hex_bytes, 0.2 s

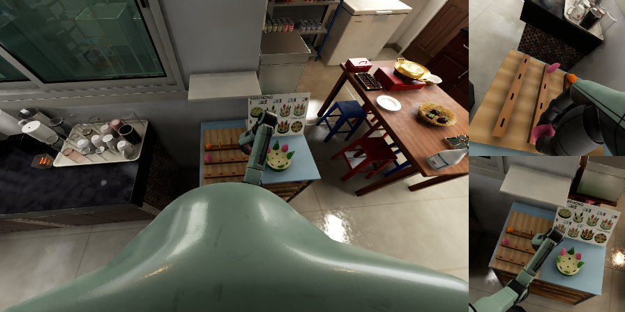R 92 774 484, 28 96 -7, -93 29 24, 4, tips 20 44 149, 31 68 150, 8 67 150, -14 49 74. Camera 952, 0 86 50, 100 0 0

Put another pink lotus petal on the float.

7ED71D8418A86A96D9FFF800800800800800800800800800800800800
